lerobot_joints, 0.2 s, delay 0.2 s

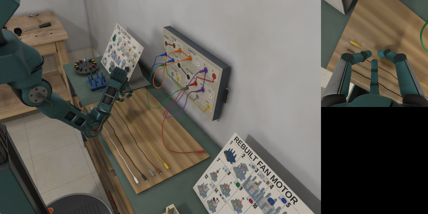R joints -15 25 120 48 -109 125, 479 200 950, 27 17 -95, 10 -98 -14, 18, tips 0 -17 152, 15 9 153, -15 9 152. Torso joints 624. Base. Camera 121 -834 1766, 38 67 -63, 88 -48 2
{"j1.pos": -15.0, "j2.pos": 25.3, "j3.pos": 119.7, "j4.pos": 47.6, "j5.pos": -109.2, "j6.pos": 125.4, "grip.pos": 12, "thumb_x.pos": 0.0, "thumb_y.pos": -16.9, "thumb_z.pos": 152.2, "index_x.pos": 15.0, "index_y.pos": 8.7, "index_z.pos": 152.8, "middle_x.pos": -15.1, "middle_y.pos": 8.7, "middle_z.pos": 152.5, "t1.pos": 624.2, "forward.pos": 0.0, "left.pos": 0.0, "turn_left.pos": 0.0}

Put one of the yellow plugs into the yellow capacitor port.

{"j1.pos": -25.0, "j2.pos": 31.2, "j3.pos": 103.8, "j4.pos": 39.9, "j5.pos": -108.4, "j6.pos": 133.1, "grip.pos": 12, "thumb_x.pos": 0.0, "thumb_y.pos": -16.1, "thumb_z.pos": 152.5, "index_x.pos": 14.8, "index_y.pos": 8.8, "index_z.pos": 152.8, "middle_x.pos": -15.4, "middle_y.pos": 8.9, "middle_z.pos": 152.1, "t1.pos": 624.2, "forward.pos": 0.1, "left.pos": 0.0, "turn_left.pos": 0.0}
